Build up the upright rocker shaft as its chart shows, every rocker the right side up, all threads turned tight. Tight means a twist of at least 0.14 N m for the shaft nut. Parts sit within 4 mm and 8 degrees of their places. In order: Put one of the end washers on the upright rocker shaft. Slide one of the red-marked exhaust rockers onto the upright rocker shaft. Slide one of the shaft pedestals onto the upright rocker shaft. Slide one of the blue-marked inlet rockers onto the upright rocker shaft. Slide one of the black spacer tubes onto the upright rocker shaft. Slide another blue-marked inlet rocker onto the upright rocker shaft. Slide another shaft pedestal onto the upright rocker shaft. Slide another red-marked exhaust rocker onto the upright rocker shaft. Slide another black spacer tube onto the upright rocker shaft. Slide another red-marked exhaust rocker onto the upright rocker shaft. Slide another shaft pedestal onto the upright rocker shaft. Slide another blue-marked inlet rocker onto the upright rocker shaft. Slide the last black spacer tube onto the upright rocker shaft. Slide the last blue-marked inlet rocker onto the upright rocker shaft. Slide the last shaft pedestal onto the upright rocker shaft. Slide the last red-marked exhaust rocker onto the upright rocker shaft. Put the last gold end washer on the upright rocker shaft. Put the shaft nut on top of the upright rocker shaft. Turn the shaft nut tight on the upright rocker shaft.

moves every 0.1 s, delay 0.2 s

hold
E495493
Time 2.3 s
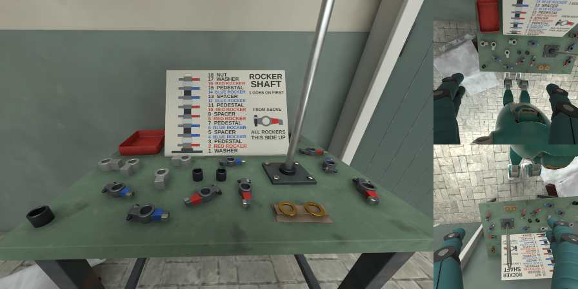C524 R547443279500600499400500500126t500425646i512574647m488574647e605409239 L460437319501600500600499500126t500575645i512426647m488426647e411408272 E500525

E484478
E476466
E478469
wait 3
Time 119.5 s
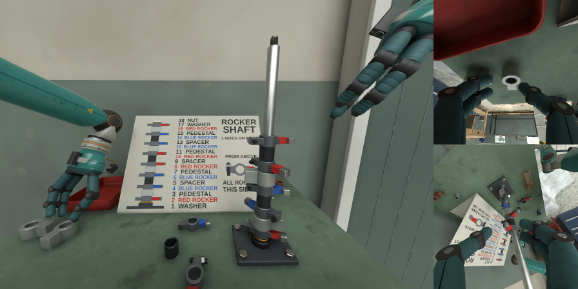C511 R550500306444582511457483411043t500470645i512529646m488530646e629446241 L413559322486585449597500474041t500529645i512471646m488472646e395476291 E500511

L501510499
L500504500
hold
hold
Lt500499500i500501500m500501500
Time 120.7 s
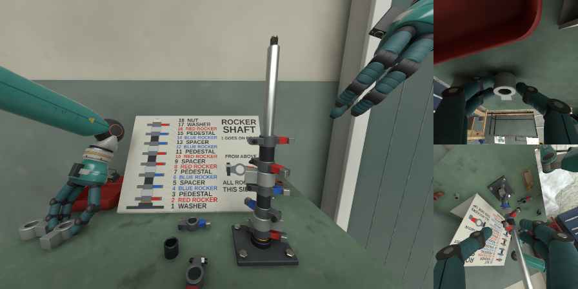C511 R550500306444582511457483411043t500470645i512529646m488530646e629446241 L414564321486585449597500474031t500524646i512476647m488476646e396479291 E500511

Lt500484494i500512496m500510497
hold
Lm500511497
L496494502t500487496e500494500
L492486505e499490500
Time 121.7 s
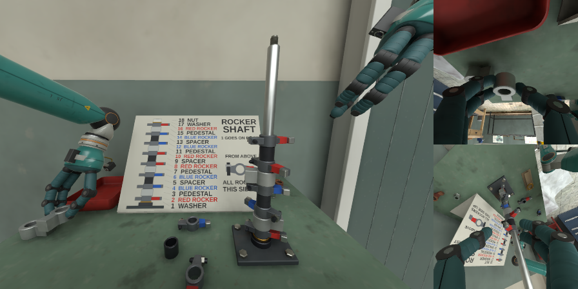C511 R550500306444582511457483411043t500470645i512529646m488530646e629446241 L411551324489585449598500479028t500522645i512477646m488477646e394471290 E500511

L531461497499482500500
L532461497499482500500e501480498
L532462497500481500500
L532462497500481500500
L531462497499481500500
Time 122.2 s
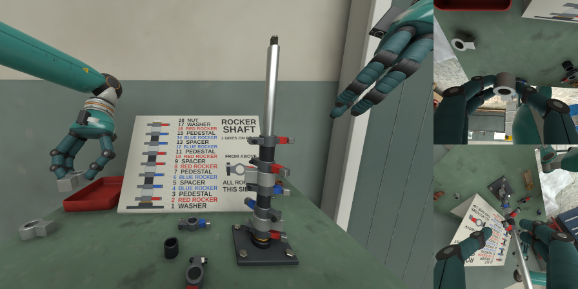C511 R550500306444582511457483411043t500470645i512529646m488530646e629446241 L427530323507585448599500512028t500522645i512477646m488477646e393461288 E500511

L531461497499482500500
L532462497500482500500
L532462497500481500500
R500500500 L531462496500481500500e502480495
L532461496500481500500
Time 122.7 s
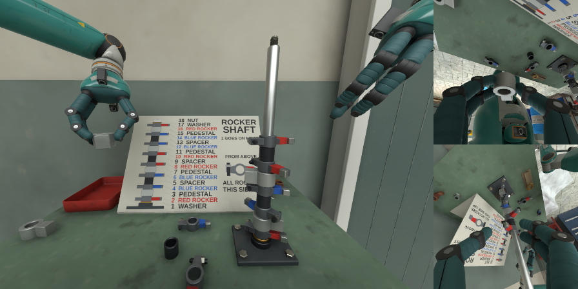C511 R550500306444582511457483411043t500470645i512529646m488530646e629446241 L446509321524585453589500546028t500522645i512477646m488477646e392452286 E500511

L532461497500481500500
L532462497499482500500
L532462496499482499500
L532462496500481499500
L532462496500481500500e508478494
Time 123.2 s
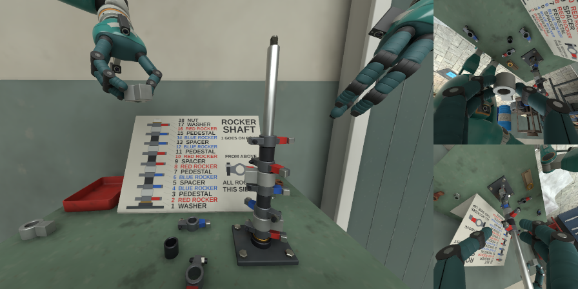C511 R550500307444582511457483411043t500470645i512529646m488530646e629446241 L464487320539585464567500574028t500522645i512477646m488477646e395441283 E500511

L534463496500482500500e512476495
L536465496500482500500
L540470496500482500500
L545475495500482500500
L549484494500483500500
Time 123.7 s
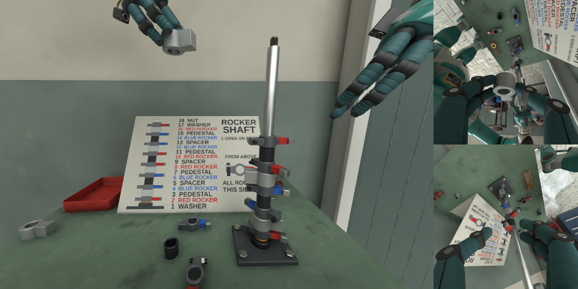C511 R550500307444582511457483411043t500470645i512529646m488530646e629446241 L483467318549585480537500593028t500522645i512477646m488477646e402430281 E500511

L552492494500485500500e529481501
L550497495500487499500
L545499496500488499500
L536501497500491500500
L527501497500494500500m500512496
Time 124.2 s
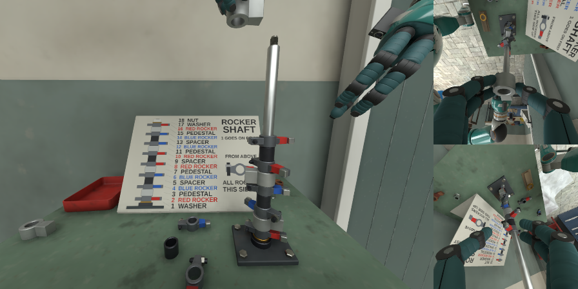C511 R550500307444582511457483411043t500470645i512529646m488530646e629446241 L510461315553585495509500600028t500522645i512477646m488477646e418420282 E500511

L515500498501496499500
L505500500
hold
hold
L499507499499500501500
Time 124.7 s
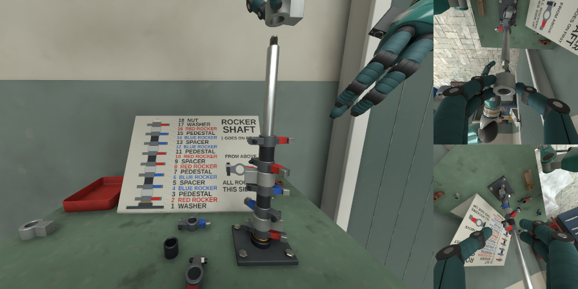C511 R550500307444582511457483411043t500470645i512529646m488530646e629446241 L520461314553585500500500600028t500522645i512478646m488477646e423418282 E500511

L498513499498500502500
L499516499
L499515500500500501500
L499515500500500501500
L500515500
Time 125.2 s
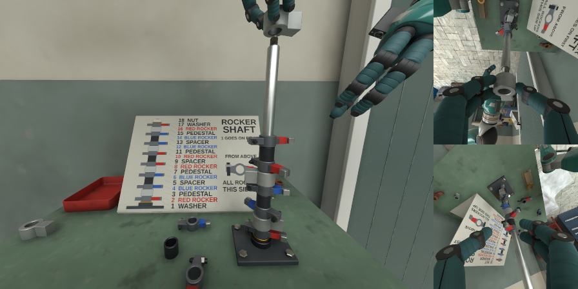C511 R550500307444582511457483411043t500470645i512529646m488530646e629446241 L520467314551586499501501600028t500522645i512478646m488477646e423420283 E500511

L500515500
L500515500
L500515500
L500516499
L500521500
